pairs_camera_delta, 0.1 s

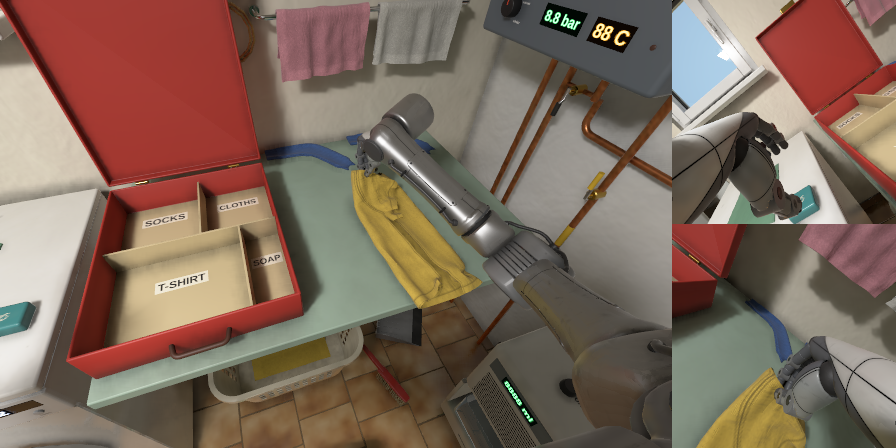R 83 -137 816, -1 67 74, -37 -69 62, 0, tips 18 47 131, 25 62 135, 7 63 134, -11 58 131. L -553 115 437, -14 34 93, 29 91 -29, 70, tips 12 -8 134, 25 -94 136, 7 -94 136, -11 -94 132. Base. Head -12 46. Camera 583, 0 -69 -72

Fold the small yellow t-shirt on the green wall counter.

R: position x=+8 y=-4 z=-32 rotation rx=+1.1 ry=-0.3 rz=+0.3 thumb thumb_x=+0 thumb_y=+14 thumb_z=-6 index index_x=-2 index_y=-13 index_z=-5 middle middle_x=-1 middle_y=-6 middle_z=-2 ring ring_x=+0 ring_y=+0 ring_z=+0 | L: position x=+0 y=+0 z=+0 rotation rx=+0.0 ry=+0.0 rz=+0.1 grip=-1 thumb thumb_x=+0 thumb_y=+0 thumb_z=+0 index index_x=+0 index_y=+0 index_z=+0 middle middle_x=+0 middle_y=+0 middle_z=+0 ring ring_x=+0 ring_y=+0 ring_z=+0 | base forward=+0 left=+0 turn_left=+0.0
